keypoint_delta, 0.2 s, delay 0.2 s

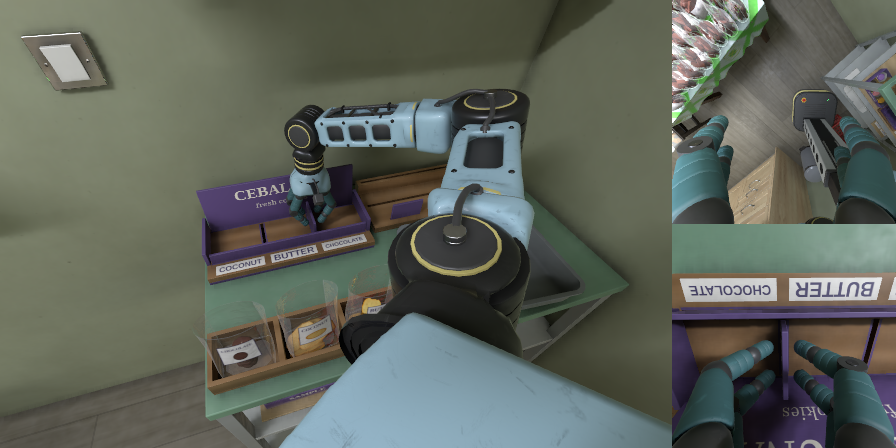R -57 512 527, -2 100 -1, -96 -2 -28, 20, tips 19 -19 130, 19 18 130, -19 19 131, -19 -18 131. L -395 211 -232, 0 100 0, 47 0 88, 112, tips 19 66 131, 19 -66 131, -19 -66 131, -19 66 131. Base. Head -62 46. Camera 1432, 0 72 70, 100 0 0

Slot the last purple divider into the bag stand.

R499487499505501502497501500t500500501i500502500m500501500r500498500 L500500499501500501501500501 B500500500
